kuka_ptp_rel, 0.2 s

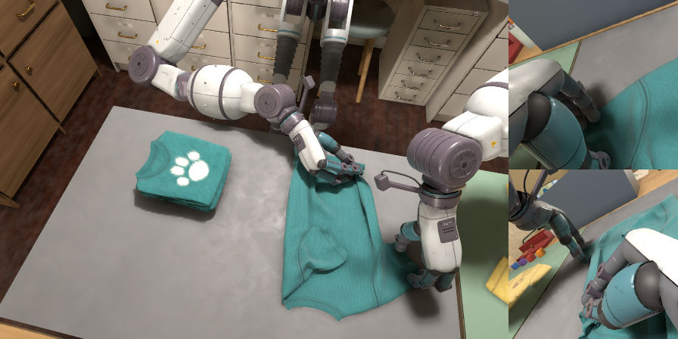R joints 77 37 -61 126 -161 41 -69, 639 145 34, 1 92 -39, 100 0 3, 0, tips 22 53 153, 30 65 155, 5 61 155. L joints 139 50 -112 104 57 -73 90, 838 274 28, 1 0 -100, -89 -46 -1, 44, tips 21 -26 153, 30 -90 155, 5 -90 155. Torso joints 279. Base. Camera 1061 -14 694, -49 -10 -87, -19 98 0

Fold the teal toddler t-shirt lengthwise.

L: PTP_REL {A1 -0.84, A2 -0.30, A3 0.04, A4 -0.12, A5 -0.64, A6 -0.71, A7 1.90}
L: GRIP(44.2)
